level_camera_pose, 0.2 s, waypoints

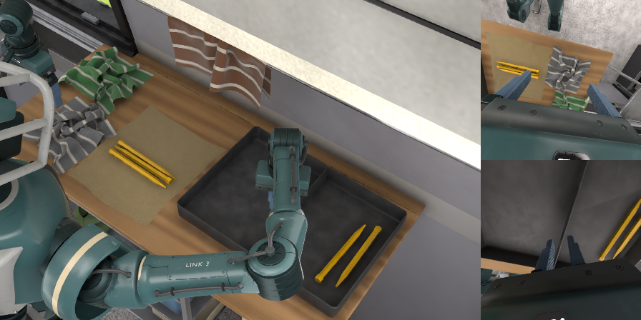R 92 1196 846, 0 100 0, 99 0 -17, 26. L -451 1047 1052, 0 100 0, -80 0 60, 110. Base. Camera 1290, 0 78 63, 100 0 0
R523799462500600500599500483026 L387762513500600500420500560110 B500500500

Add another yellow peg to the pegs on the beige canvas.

R532799456501600500596499472026
